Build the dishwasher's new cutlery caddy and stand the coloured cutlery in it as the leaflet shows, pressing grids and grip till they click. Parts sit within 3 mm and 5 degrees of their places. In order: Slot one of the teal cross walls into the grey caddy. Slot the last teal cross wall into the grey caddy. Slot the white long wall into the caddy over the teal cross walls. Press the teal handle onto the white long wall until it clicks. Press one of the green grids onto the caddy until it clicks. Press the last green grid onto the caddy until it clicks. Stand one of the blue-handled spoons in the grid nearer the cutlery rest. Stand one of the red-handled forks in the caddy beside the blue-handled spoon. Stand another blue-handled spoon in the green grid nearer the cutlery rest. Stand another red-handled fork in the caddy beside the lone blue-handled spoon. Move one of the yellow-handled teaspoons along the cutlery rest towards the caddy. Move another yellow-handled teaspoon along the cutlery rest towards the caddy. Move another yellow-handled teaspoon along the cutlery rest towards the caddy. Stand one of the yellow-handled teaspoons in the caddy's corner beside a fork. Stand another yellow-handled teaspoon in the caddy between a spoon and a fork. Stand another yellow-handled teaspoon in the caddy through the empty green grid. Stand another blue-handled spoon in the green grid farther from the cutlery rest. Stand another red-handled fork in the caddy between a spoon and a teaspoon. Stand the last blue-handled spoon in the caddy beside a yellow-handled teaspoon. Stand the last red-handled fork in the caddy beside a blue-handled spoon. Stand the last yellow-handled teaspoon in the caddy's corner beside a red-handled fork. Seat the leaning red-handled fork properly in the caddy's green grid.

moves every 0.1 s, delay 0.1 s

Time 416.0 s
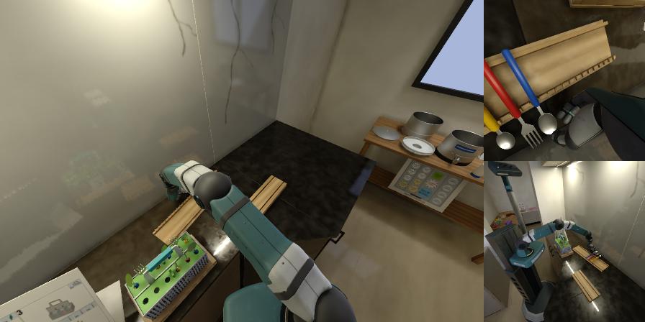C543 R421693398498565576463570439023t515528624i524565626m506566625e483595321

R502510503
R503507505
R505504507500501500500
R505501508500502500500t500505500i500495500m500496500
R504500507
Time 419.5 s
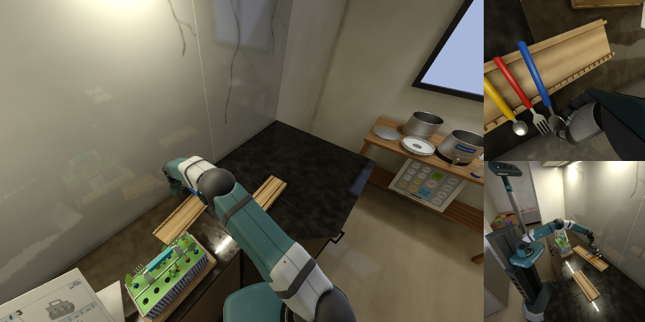C544 R423684400499564577460570441001t515536624i524553625m506553625e485588320

R487493462502499504500
R485497457501499505500
R484498455501499506500
R484494454501499506500
R485491453501499506500
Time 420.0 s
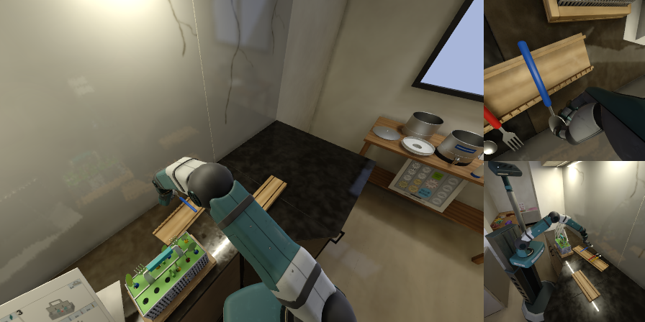C544 R416681380492561579455568442001t515536624i524553625m506553625e484574309

R485492454501499507500t500509498i498494498m500497499
R484495454501499507500
R482499456501498509500
R483503459502498510500
R492505465502498508500
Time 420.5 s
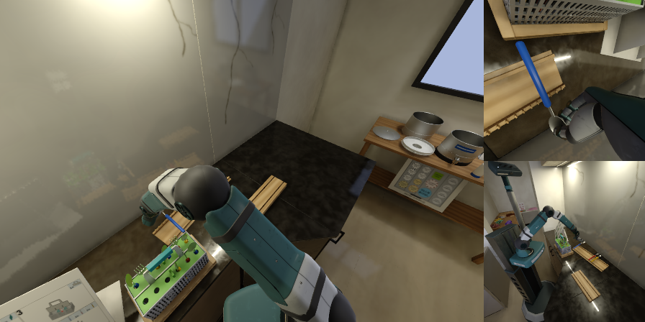C543 R406678356481557580447562443001t515536625i523553625m506553625e482566297

R500502471501498506500
R501493475500498503500
R497483476498498500500
R493473476495500497500
R492467475491503494500
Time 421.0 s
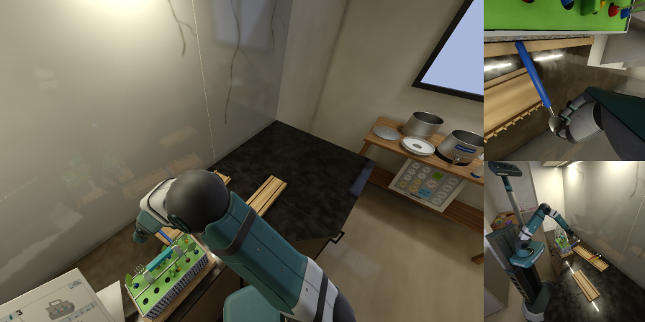C543 R404674341475556579444558441001t515536625i523553626m506553625e484559290

R495465474489506493500
R499466473489507492500
R503468474489508492500
R505470474490508491500
R508473473490508490500
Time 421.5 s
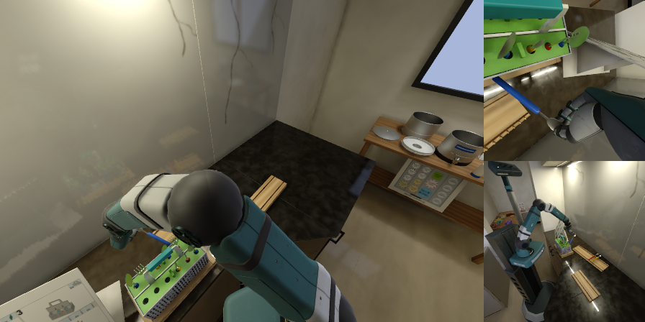C543 R404657326492573568445554436001t514536625i523553626m506553625e490552282

R510476473491509490500
R511479473492510490500
R512480474493509491500
R505468487496506494500
R498455502499503498500
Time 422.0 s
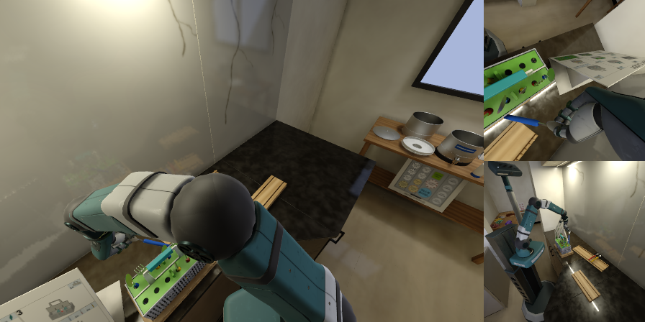C543 R410644311514581556443554437001t514537625i523552625m506553625e493548277

R498449509501501502500
R504449508502500505500
R518455498503500509500
R531463487503502512500
R535469475501504512500
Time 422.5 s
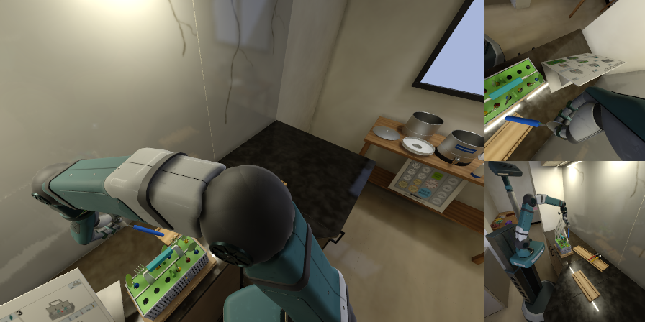C543 R416616311506580559435548441001t514536625i523552625m506553625e511538272

R533476466499505512500
R531491461498504512500
R532505461498502513500
R531520464499500515500
R528531467500498515500
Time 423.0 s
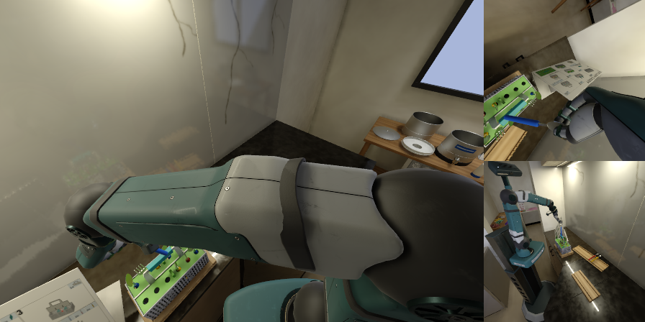C543 R432613294490581558423531444001t514536625i523552625m506553625e541532262

R522534472499498514500
R515531479499499512500
R505523489499500508500
R498516497499500504500
R497509500
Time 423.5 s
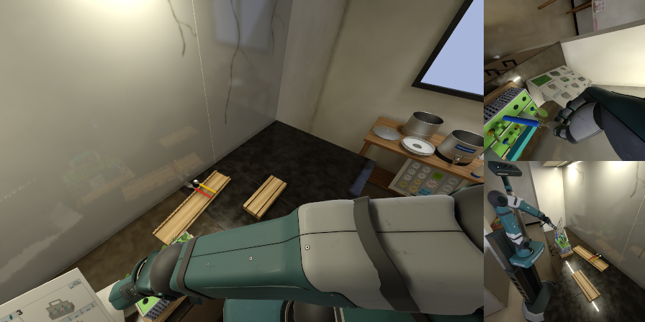C543 R439629283471577557419513442001t514536625i523552625m506553625e547533261

R498503500500500500500
hold
hold
R500499500
hold
hold
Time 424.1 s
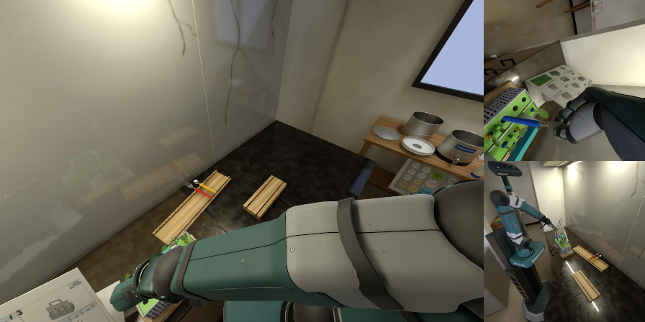C543 R438629283471577557419513442001t514536625i523552625m506553625e547533261

hold
R500500500
hold
R498503502
R494510506500502501500
R492512508
R494508505500501500500
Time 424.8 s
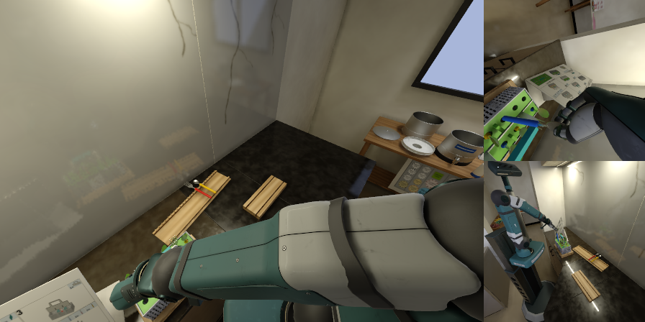C543 R437632285472577558418512444001t514536625i523552625m506553625e541532262

R497505502
R498505502
R498505502
R500505501
R501504501500500500500
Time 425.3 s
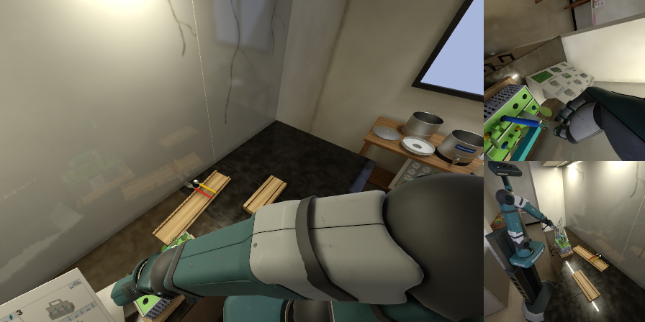C543 R435635286472577558418512444001t514536625i523552625m506553625e538532262

hold
R500500500
hold
hold
hold
hold
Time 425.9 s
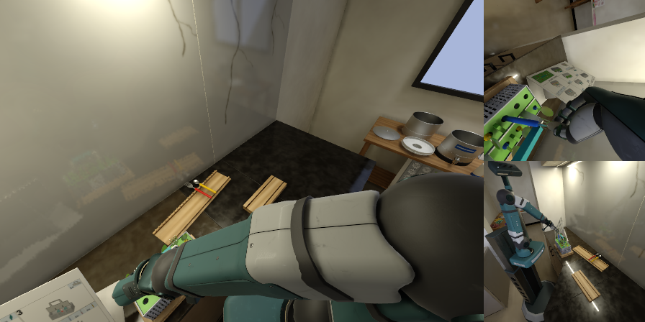C543 R435636286472577558418512444001t514536625i523552625m506553625e537532263

hold
R504510503500500497500
R507520505500500493500
R508527506500500491500
R508531507500500490500
R507532506500499490500
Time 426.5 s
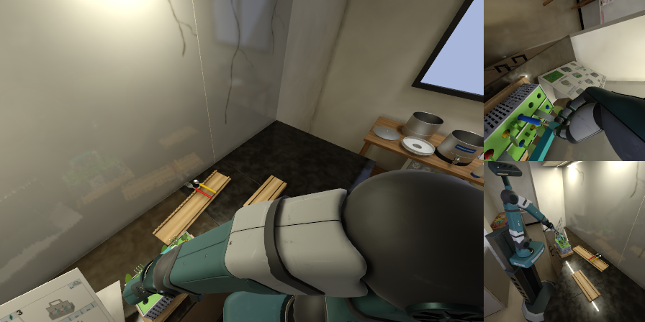C543 R439649289484580558420524444001t514536625i523552625m506552625e528533265

R505530505500499490500
R503523503500499492500
R502515502500499495500
R502508501
R501503501500500499500i499495498m500499500
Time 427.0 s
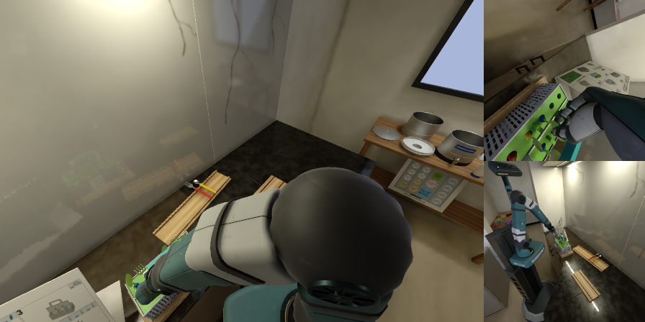C543 R440659290490581558424532443002t515535625i523553626m506552624e518535267

hold
Rt499510496i499493497
hold
hold
R501502501
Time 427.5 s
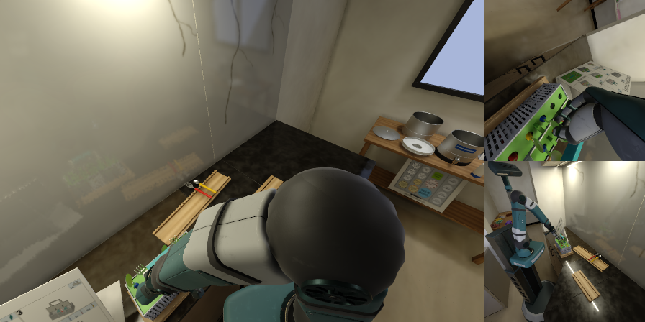C543 R440659290491581558424532443002t515535624i524553625m506552625e518536267

R501503500
R501503500
hold
R501500501
hold
R501500501t500508498i499495498m500499499
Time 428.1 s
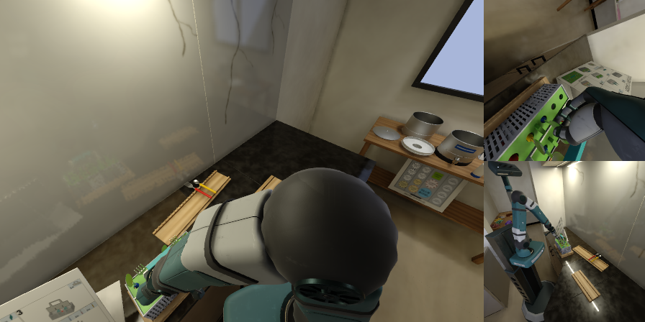C543 R440660290491581558424532443002t514535624i524553625m506552625e517536267

Rt500503500i500498500m500499500
Rt500499500i500501500m500501500
Rt500497500i500503500m500503500
Rt500496499i500504499m500504500
Rm500504500
Rt500499500i500505500m500505500
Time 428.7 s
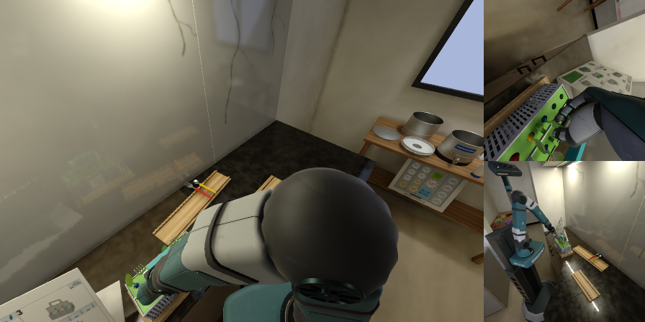C543 R441660290491581558424532443011t514531624i525557625m506556625e517536267

Rt501501500
R500498500t501502500
R500486500i499501500m500502501
R500473502t500496500i499505500m500507501
R499464507501500499500
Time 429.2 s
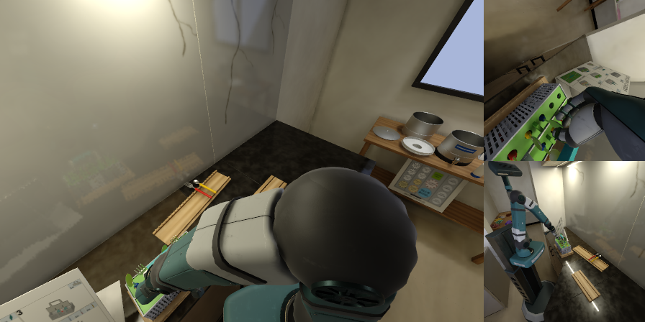C543 R441654291491581558424532443014t515532624i524561625m506561625e522534266

R497461516502501499500
R495472531503502497500i500502500
R494487546505501496500
R492500553506501495500
R493509553505500495500
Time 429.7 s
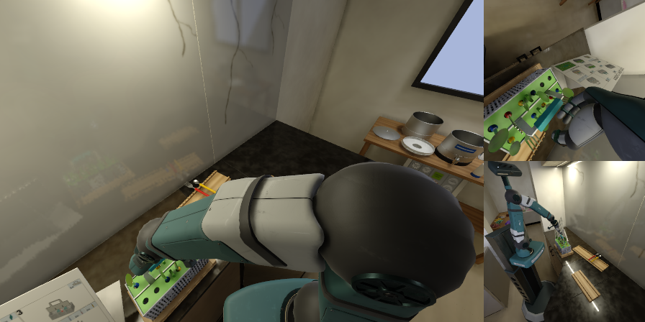C543 R437643311497577564426541447022t515528624i524566625m506566626e524534268

R494514553505499495500
R494517552505498495500
R494520552505498495500
R494523551504498495500
R495524550504497495500
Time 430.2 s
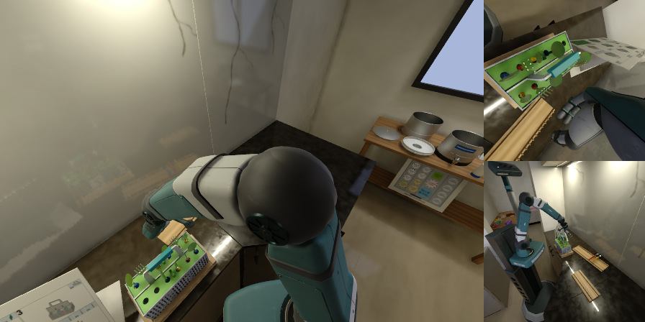C543 R434652336502572569432552448022t515528624i524566625m506566626e508541282

R495524549504496495500
R495525548504496495500
R495525548503495495500
R495525548503495495500
R495525547503495495500
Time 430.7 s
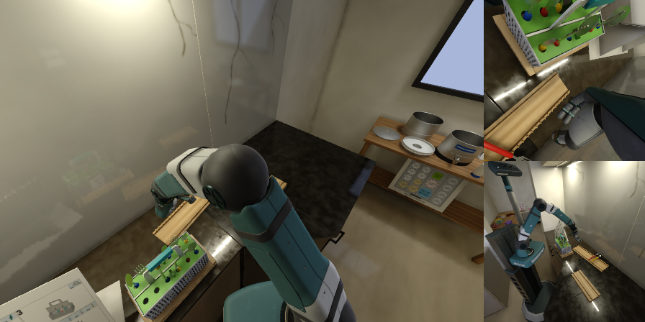C543 R431664362504568573442561446022t515528624i524566625m506566626e496554298

R494524548503494495500
R494523548502494495500
R495522549502494495500
R494521549502494496500
R494520548502494496500
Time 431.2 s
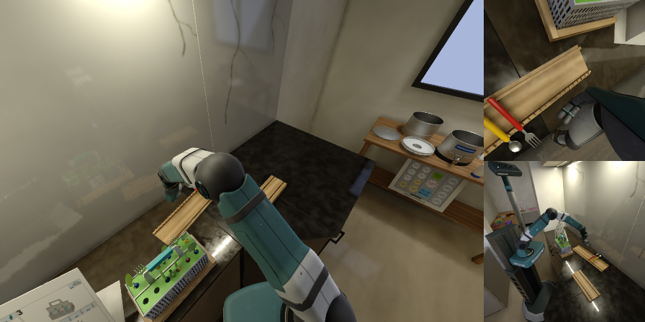C543 R427676389503566575455568442022t515528624i524566625m506566626e489574314

R495521547502494496500
R495522540501495497500
R496523530501496498500
R498520518
R500516509501499500500
